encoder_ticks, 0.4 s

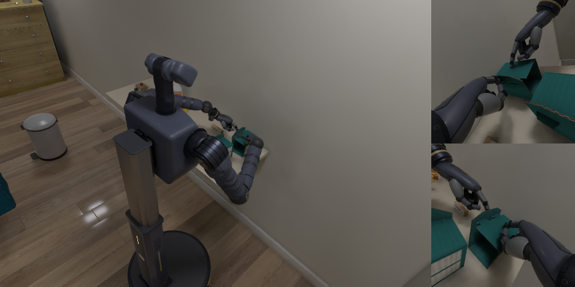R joints 22 13 -23 91 37 -54 2, 595 -49 969, 10 38 -92, 90 36 25, 0, tips 33 78 95, 28 110 122, 5 40 64, -10 37 59, -22 38 54. L joints 59 41 -79 85 73 -29 -1, 610 110 973, 9 -21 -97, -72 66 -21, 0, tips 33 -78 94, 29 -109 121, 5 -40 64, -10 -38 59, -22 -37 55. Torso joints 844. Base. Camera -491 -709 2008, 59 49 -64, 68 -73 6
2296,2192,1785,3079,2470,1433,2074,0,33,78,95,28,110,122,5,40,64,-10,37,59,-22,38,54,2716,2514,1147,3013,2882,1721,2039,0,33,-78,94,29,-109,121,5,-40,64,-10,-38,59,-22,-37,55,844,0,0,2048

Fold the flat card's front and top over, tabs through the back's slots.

2298,2191,1779,3071,2469,1442,2074,0,33,78,95,29,110,121,5,40,64,-10,37,59,-22,38,54,2716,2512,1146,3010,2883,1722,2038,0,33,-78,95,29,-110,121,5,-40,64,-10,-38,59,-22,-38,55,845,0,0,2048
